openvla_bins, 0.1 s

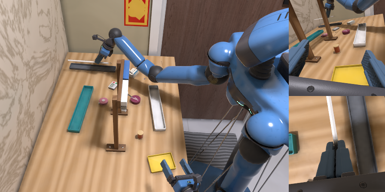R -285 -216 1657, -55 58 60, 5 -70 71, 7. L 121 280 1125, -37 -65 66, 82 9 56, 94. Camera 1138, 5 -71 -70

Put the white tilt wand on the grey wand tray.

128 132 132 128 128 128 1 128 132 132 128 128 128 255
